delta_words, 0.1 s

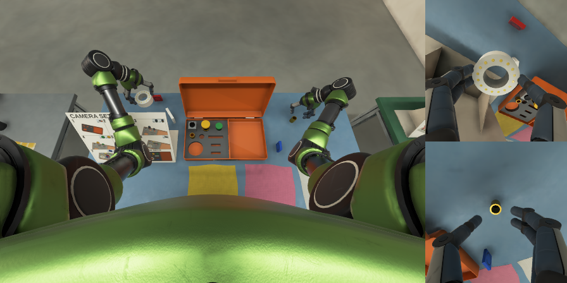R 472 767 462, 1 100 0, 95 0 -32, 50, tips 0 -34 145, 12 33 147, -12 33 147. L -338 651 484, 0 100 0, 88 0 47, 72, tips 0 45 145, 12 -44 146, -12 -44 146. Base. Head 0 69. Camera 854, 0 93 36, 100 0 0

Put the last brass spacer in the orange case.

R left 1 down 6 close 1t500500500i500500500m500500500 L right 0 close 15t500482498i500515499m500515498 B500500500 E500499
